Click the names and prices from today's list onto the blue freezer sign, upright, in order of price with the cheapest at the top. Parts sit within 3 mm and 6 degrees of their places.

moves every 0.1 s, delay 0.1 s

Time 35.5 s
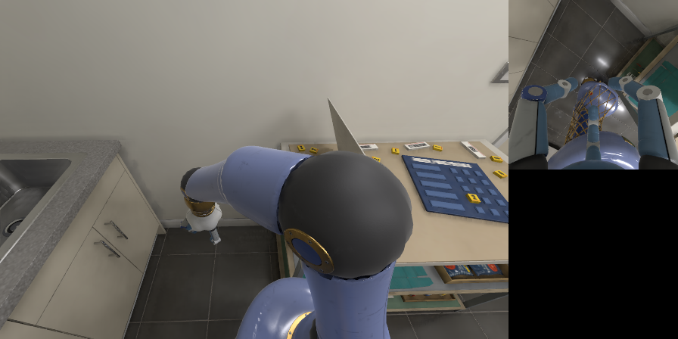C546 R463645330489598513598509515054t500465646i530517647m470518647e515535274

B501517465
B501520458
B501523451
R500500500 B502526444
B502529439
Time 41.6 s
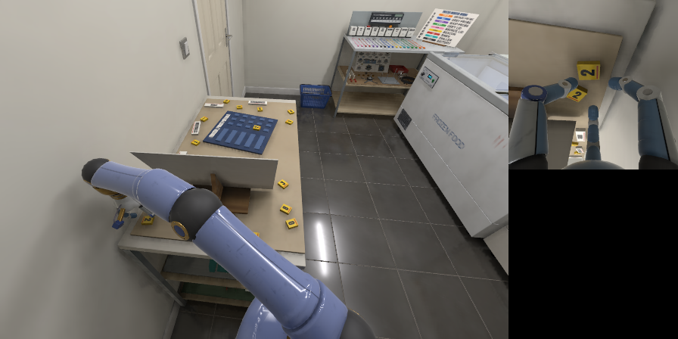C546 R401657354500598520412490547054t500465646i530517647m470518647e472582304

R502508498
R500510500
R500510500t500502500i498499500m502499500
R500507500i496498499m504498499
R500504500t500506499i492495498m508495498
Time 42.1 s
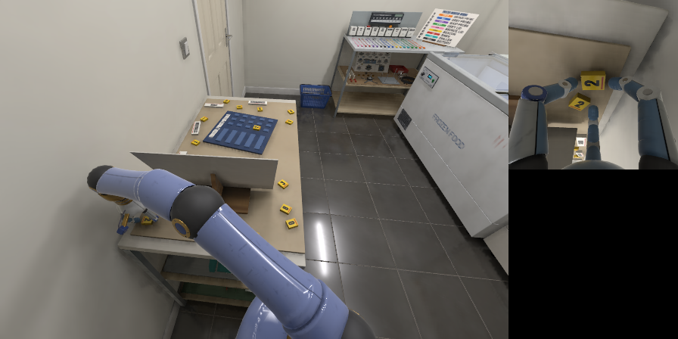C546 R403662353500598520412490546053t500466646i530517647m470517647e473580304

Rt500501500i499499500m501499500
Ri501501501
Rt500501501i500500501m500500501
Rt500508500i496498500m506496500
Rt500510500m508495500
Rt500502500i499499500m504498500
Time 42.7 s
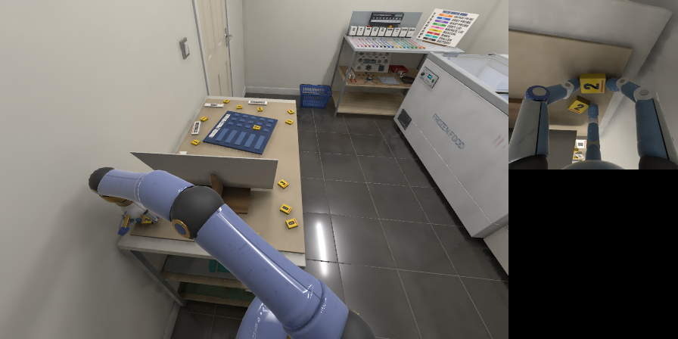C546 R403663353500598520412490546042t500471647i525515647m475514646e473581304

Rt500498500i500499500m504498500
Rt500504498i495495498m503499499
Rt500509497i491494497m507496497
Rt500512496i488492495m509495495
hold
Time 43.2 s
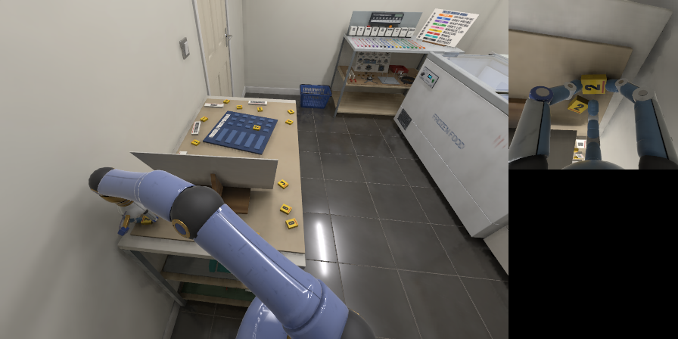C546 R403663353500598520412490546034t500474646i524515647m483510645e473581304

Ri490489495m504498498
hold
Ri492488496
hold
R500499500
R500492500i492487495
R501484499500501500500
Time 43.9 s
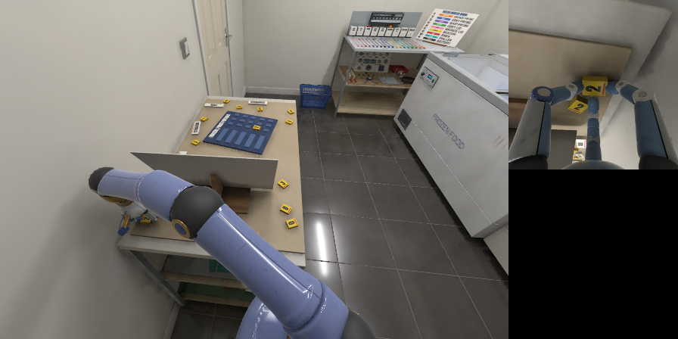C546 R403663353500598520412490546027t500475646i521517646m489506642e473581304

R506475498500504500500
R514470496500508500500
R529472493500513500500i493486495
R544477489500517500500
R553485486499520500500
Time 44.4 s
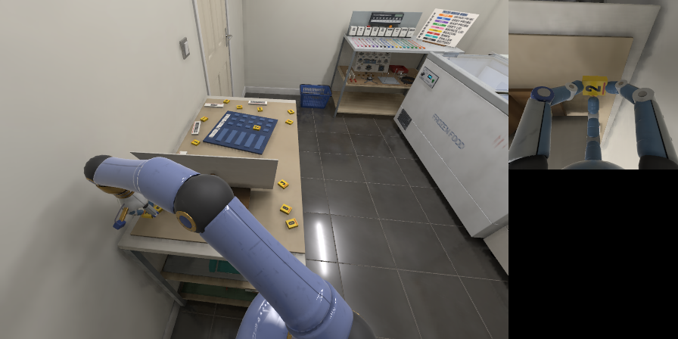C546 R411650351502598521419490558027t500475646i522516646m490506642e478570301

R556492485499522500500
R556497485499523499500
R556499485499523499500
R557498484499522499500
R555497485499519499500
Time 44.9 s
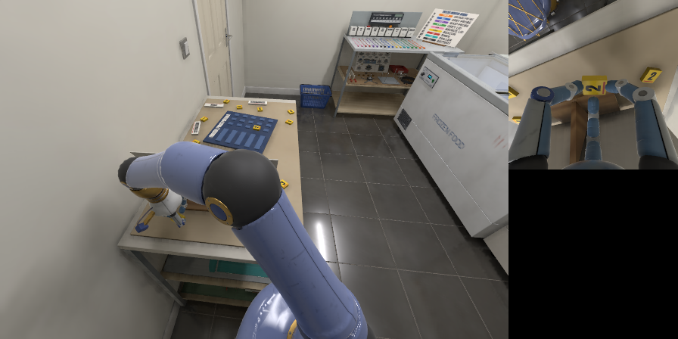C546 R441647343509598518449489585028t500475646i523516646m490506642e494549293

R545496488499514499500
R532496492499509499500
R517498495499505499500
R506499498500502499500
hold
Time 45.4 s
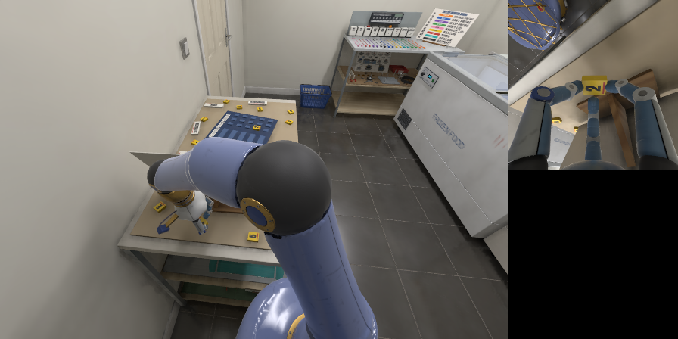C546 R458645338513598516466490593028t500475646i523516646m490506642e505541286

hold
hold
B500498503
B500495510
B500492518
B500488525
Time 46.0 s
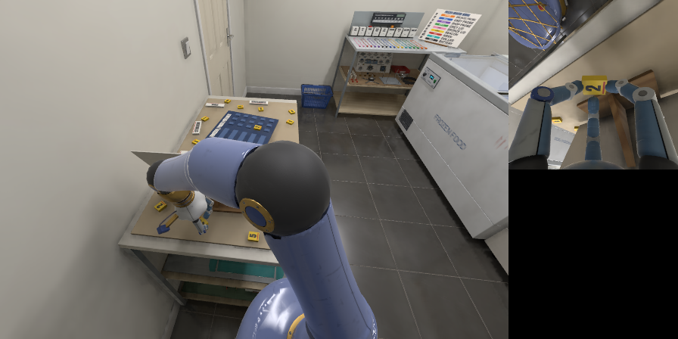C546 R458645338513598516466490593028t500475646i523516646m490506642e505541286

B500485532
B501481539
B501478546
B501475553
B501473558
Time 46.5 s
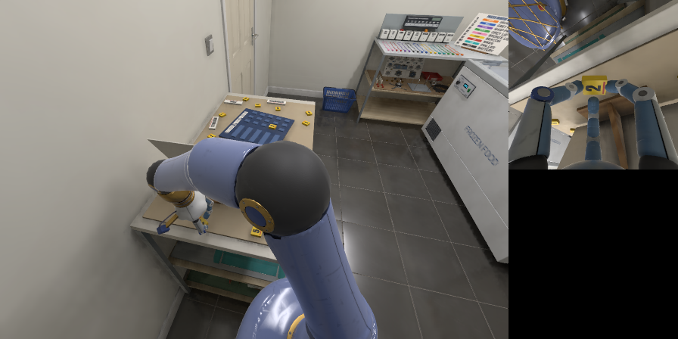C546 R458645338513598516465490593028t500475646i523516646m490506642e505541285

B501470564
B501467569
B502465573
B502463577
B503462580
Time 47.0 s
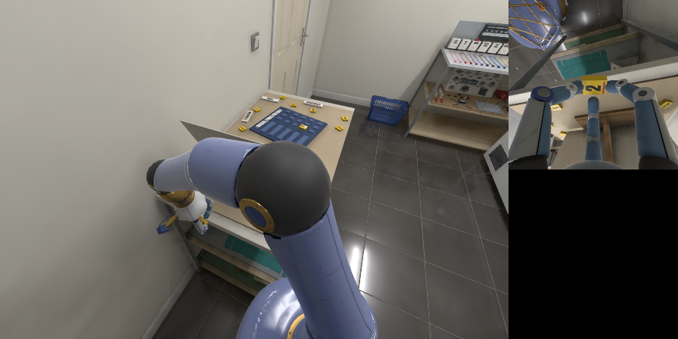C546 R458645338513598516465490593028t500475646i523516646m490506642e505541286

B503461582
B503460585
B502459586
B502458587
B503459586
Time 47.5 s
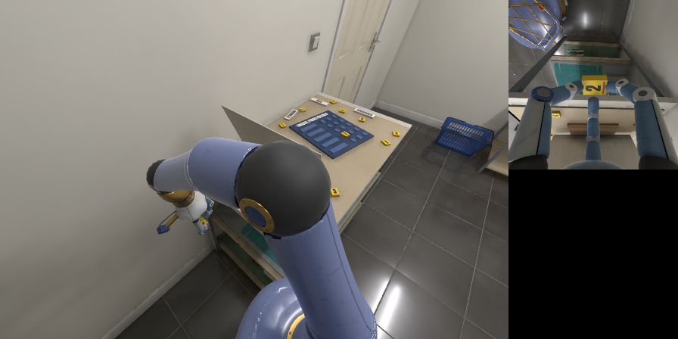C546 R458645338514598516465490593028t500475646i523516646m490506642e505541286

B503459585
B503460583
Ri492486496 B502461582
B502463579
B502464576
